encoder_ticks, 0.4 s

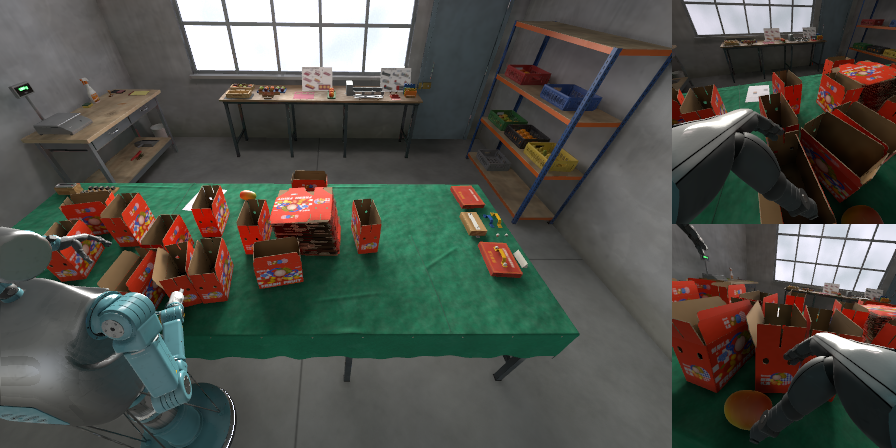R joints -21 12 -25 119 9 -39 35, 309 -41 210, 10 58 -81, 99 -2 11, 96, tips 15 -12 123, 21 104 125, 4 106 125. L joints 51 78 -62 113 84 -38 51, 441 272 400, -6 -62 -78, -99 -7 14, 96, tips 15 12 123, 21 -106 124, 4 -106 125. Torso joints 505. Base. Camera -317 -799 1322, 74 3 -67, 5 -100 1
1807,2184,1767,3397,2150,1600,2448,96,15,-12,123,21,104,125,4,106,125,2628,2930,1343,3338,3002,1616,2627,96,15,12,123,21,-106,124,4,-106,125,505,0,0,2048

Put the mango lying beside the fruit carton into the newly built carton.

1867,2142,1714,3144,2101,1816,2451,96,16,-13,123,21,106,124,4,106,125,2628,2930,1343,3338,3002,1617,2627,96,15,13,122,21,-105,124,4,-106,125,506,0,0,2048
